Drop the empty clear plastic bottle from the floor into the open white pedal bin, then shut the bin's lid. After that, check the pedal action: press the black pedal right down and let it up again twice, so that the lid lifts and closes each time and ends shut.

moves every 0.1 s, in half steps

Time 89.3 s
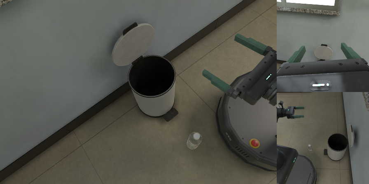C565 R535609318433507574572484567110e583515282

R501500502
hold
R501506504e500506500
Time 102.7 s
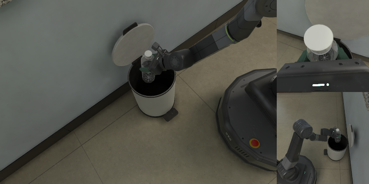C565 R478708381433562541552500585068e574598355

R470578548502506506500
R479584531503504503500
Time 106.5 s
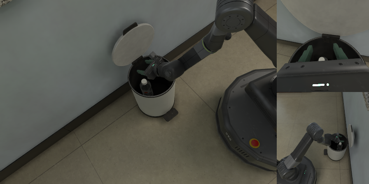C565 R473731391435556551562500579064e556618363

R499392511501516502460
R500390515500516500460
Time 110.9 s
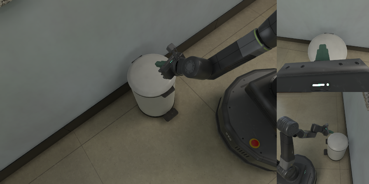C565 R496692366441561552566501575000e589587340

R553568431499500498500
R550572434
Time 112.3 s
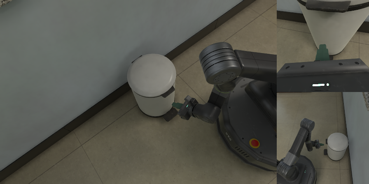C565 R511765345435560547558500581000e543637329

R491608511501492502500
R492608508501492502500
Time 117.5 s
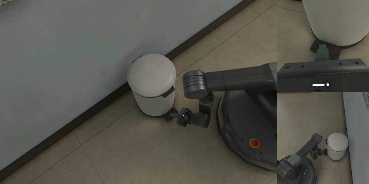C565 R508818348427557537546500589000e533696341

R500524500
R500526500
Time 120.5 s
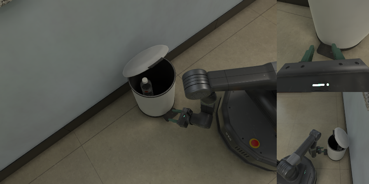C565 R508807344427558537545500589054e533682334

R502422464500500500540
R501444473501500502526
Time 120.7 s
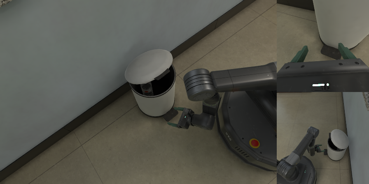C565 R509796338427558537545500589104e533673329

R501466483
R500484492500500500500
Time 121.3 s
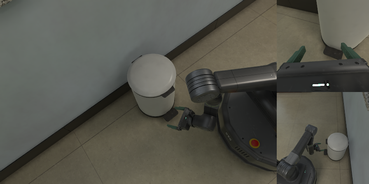C565 R509791336427557537545500589110e534668326

hold
hold
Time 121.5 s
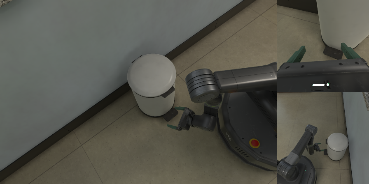C565 R509791336427557537545500589110e534669326

hold
hold
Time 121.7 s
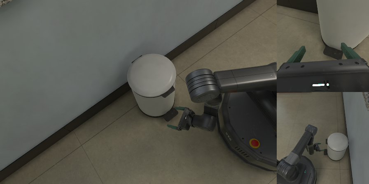C565 R509791336427557537545500589110e534669326

hold
hold
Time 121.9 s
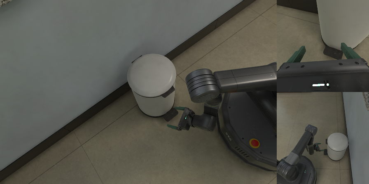C565 R509791336427557537545500589110e534669326

done
